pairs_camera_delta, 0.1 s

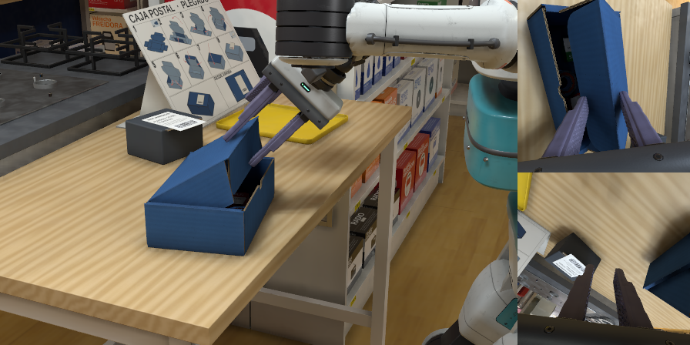R -10 -131 1411, -65 59 49, -2 63 -78, 30. L -24 -43 1229, -67 63 39, -72 -69 -11, 47. Base. Camera 533, -1 -93 -36

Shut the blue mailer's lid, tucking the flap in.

R: position x=-18 y=-25 z=+27 rotation rx=+5.1 ry=-2.6 rz=-7.2 | L: position x=+4 y=+14 z=+4 rotation rx=+1.2 ry=-1.7 rz=+4.3 grip=-1 | base forward=+0 left=+0 turn_left=+0.0
